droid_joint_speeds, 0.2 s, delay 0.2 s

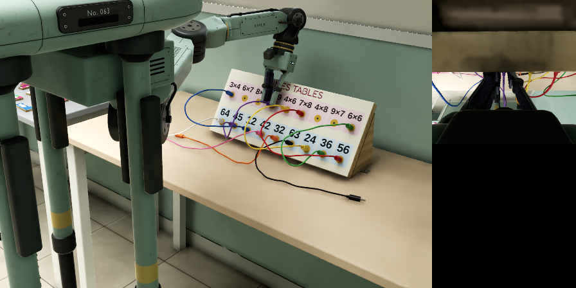R joints -32 105 96 54 -113 -112 -22, 807 55 159, -33 1 -94, -1 -100 0, 13. Torso joints 614. Base. Camera -420 -721 636, 71 57 -40, 64 -77 3

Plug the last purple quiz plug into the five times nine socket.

[-0.01, 0.00, 0.00, 0.01, 0.01, 0.02, -0.01, 0.78, 0.000, 0.000, 0.000, 0.00]
